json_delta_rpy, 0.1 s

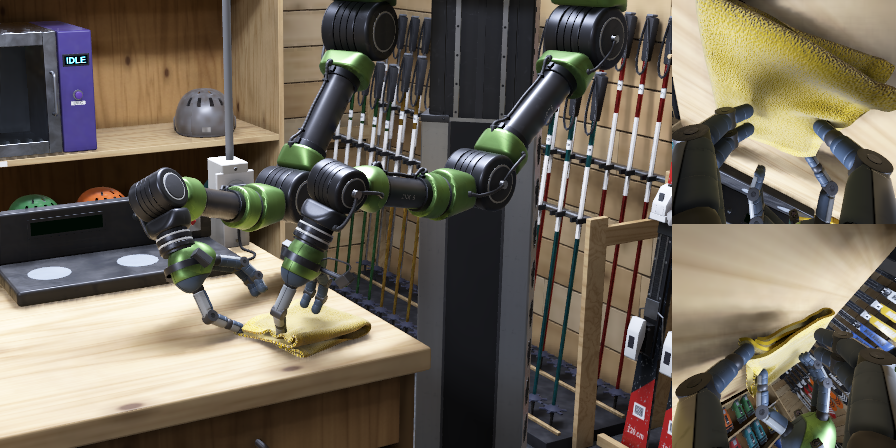R 611 -275 939, -33 68 -65, -84 11 54, 66, tips 0 -42 146, 12 41 146, -12 41 146. L 627 -181 938, -31 -22 -92, 92 -30 -24, 66, tips 0 42 145, 12 -41 147, -12 -41 147. Camera 2268 363 1561, -93 -27 -26, -28 96 0

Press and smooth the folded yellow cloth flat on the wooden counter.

{"right": {"position": {"x": 1.1, "y": -3.7, "z": 4.7}, "grip": 0.54}, "left": {"grip": 0.53}}
